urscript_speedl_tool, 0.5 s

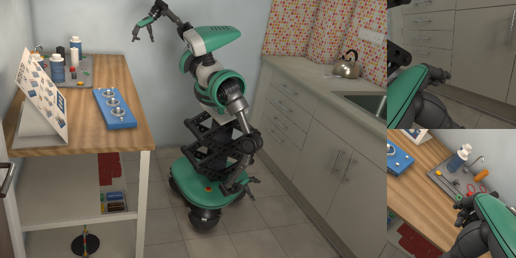R -242 450 1884, 0 100 0, -91 0 -41, 83, tips 15 -12 123, 17 106 124, 4 67 115, -15 74 119, -27 86 109. L 508 1151 1496, 83 55 3, -29 48 -82, 96, tips 15 12 123, 21 -106 124, 4 -106 125, -13 -107 122, -28 -104 102. Base. Camera 1532, 6 47 88, 99 -12 0

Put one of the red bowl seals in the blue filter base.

speedl(in_tool([0.000, 0.000, 0.000, 0.00, 0.00, 0.00]), a=5) # right
rq_move(64) # right
set_thumb([0.000, 0.000, 0.000]) # right
set_index([0.000, 0.000, 0.000]) # right
set_middle([0.003, -0.007, -0.039]) # right
set_ring([0.004, -0.012, -0.063]) # right
set_little([0.005, -0.042, -0.083]) # right
speedl(in_tool([0.000, 0.000, 0.000, 0.00, 0.00, 0.00]), a=5) # left
rq_move(0) # left
set_thumb([0.000, 0.000, 0.000]) # left
set_index([0.000, 0.000, 0.000]) # left
set_middle([0.000, 0.000, 0.000]) # left
set_ring([0.000, 0.000, 0.000]) # left
set_little([0.000, 0.000, 0.000]) # left
set_base([0.000, 0.000, 0.000])
